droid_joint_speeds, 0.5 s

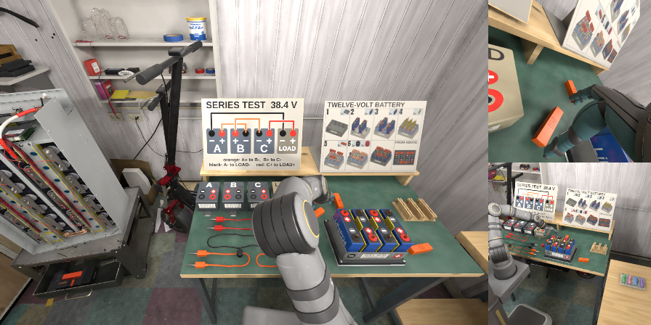R joints -49 43 -58 109 13 23 46, 527 -64 64, 0 0 -100, 64 -77 0, 81, tips 13 -11 103, 18 89 104, 3 89 105. Torso joints 568. Base. Camera 24 169 689, 75 9 -65, 12 -99 0

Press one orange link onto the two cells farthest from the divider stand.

[0.00, 0.00, 0.00, 0.00, 0.00, 0.00, 0.00, 0.00, 0.000, 0.000, 0.000, 0.000, 0.000, 0.000, 0.000, 0.000, 0.000, 0.000, 0.000, 0.000, 0.000]
